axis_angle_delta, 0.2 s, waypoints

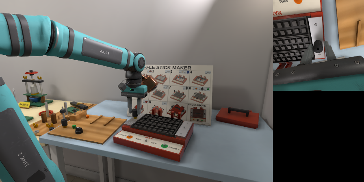R 388 -189 88, 0 0 -100, 23 97 0, 33. Camera -349 -310 368, 96 14 -24, 14 -99 -2

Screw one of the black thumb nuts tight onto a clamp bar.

position: 0.0 0.0 0.0; rotation: 0.00 0.00 1.00 37.5
